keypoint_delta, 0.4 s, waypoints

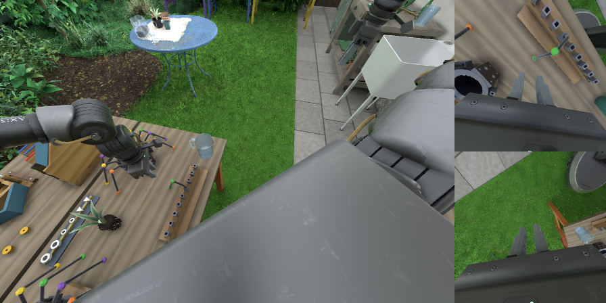R 428 290 587, -12 99 6, -45 0 -89, 16. L -292 542 253, 6 100 2, 32 1 -95, 24. Base. Camera 717, 0 84 54, 100 0 0

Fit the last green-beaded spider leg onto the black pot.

R500500500 L601510473472499491517500494 B500500500
